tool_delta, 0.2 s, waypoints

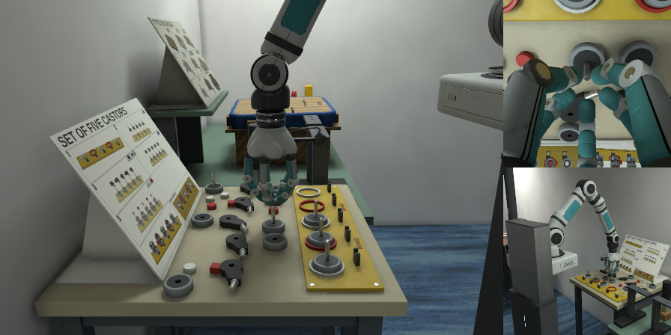R 33 317 784, 0 100 0, -84 0 -55, 25, tips 0 -20 147, 19 -7 147, 12 16 147, -12 17 147, -19 -6 147. Base. Camera 399, -1 31 95, 100 4 0

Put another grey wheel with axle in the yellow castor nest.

R500501518499499500499t500500500i500500500m500500500r500499500l500500500 B500500500
